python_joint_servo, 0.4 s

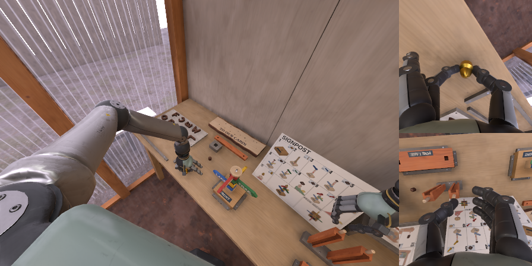R joints 109 69 -119 112 -77 13 66, 423 -358 290, -12 16 -98, 41 91 9, 27, tips 0 -23 145, 23 21 147, 0 22 147, -23 22 147. L joints 76 35 -122 78 -47 -3 66, 522 274 33, 1 -2 -100, -36 93 -2, 20, tips 0 21 144, 23 -90 139, 0 -17 146, -23 -89 140. Torso joints 927. Base. Camera 130 29 835, 64 26 -73, 37 -93 0
right.servo_j([1.903, 1.203, -2.068, 1.959, -1.337, 0.235, 1.150])
right.gripper.move(0.027)
right.move_thumb(0.000, -0.023, 0.145)
right.move_index(0.023, 0.021, 0.147)
right.move_middle(0.000, 0.022, 0.147)
right.move_ring(-0.023, 0.022, 0.147)
left.servo_j([1.326, 0.619, -2.134, 1.362, -0.822, -0.060, 1.150])
left.gripper.move(0.020)
left.move_thumb(0.000, 0.021, 0.144)
left.move_index(0.023, -0.090, 0.139)
left.move_middle(0.000, -0.017, 0.146)
left.move_ring(-0.023, -0.089, 0.140)
torso.move(0.927)
base.move(0.000, 0.000, 0.000)

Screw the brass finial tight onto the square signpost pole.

right.gripper.move(0.028)
right.move_thumb(0.000, -0.024, 0.145)
left.servo_j([1.372, 0.655, -2.116, 1.432, -0.871, -0.068, 1.169])
left.gripper.move(0.006)
left.move_thumb(0.000, 0.006, 0.139)
left.move_index(0.023, -0.085, 0.143)
left.move_middle(0.000, 0.004, 0.137)
left.move_ring(-0.023, -0.085, 0.142)
